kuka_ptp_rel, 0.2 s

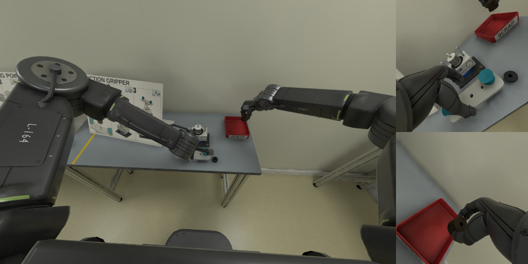R joints 101 40 -120 84 -108 39 -131, 646 -211 101, 0 0 -100, 99 15 0, 27, tips 12 18 104, 20 58 105, 5 57 105, -9 36 47, -18 35 43. L joints 105 21 -125 124 47 -70 118, 447 42 74, 0 0 -100, -100 -1 0, 60, tips 12 -3 105, 20 -76 105, 5 -76 106, -8 -33 55, -18 -33 50. Torso joints 707. Base. Head 3 49. Camera 133 3 554, 66 3 -75, 5 -100 0

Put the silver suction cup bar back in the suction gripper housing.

R: PTP_REL {A1 -0.01, A2 -0.03, A3 0.01, A4 -0.05, A5 0.05, A6 0.01, A7 -0.05}
R: GRIP(12.4)
L: PTP_REL {A1 -1.25, A2 -0.21, A3 -0.57, A4 -0.74, A5 -1.37, A6 0.22, A7 0.37}
L: GRIP(60.5)
